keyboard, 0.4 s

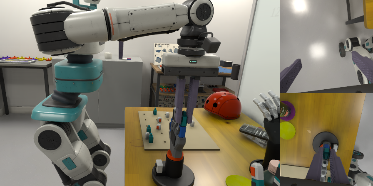R 125 211 485, 1 100 0, -100 1 -6, 17. L -119 157 1349, 0 100 0, 5 0 -100, 128. Base. Camera 432, 1 29 96, 100 -5 0

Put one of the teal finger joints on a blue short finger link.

R> f6 x17
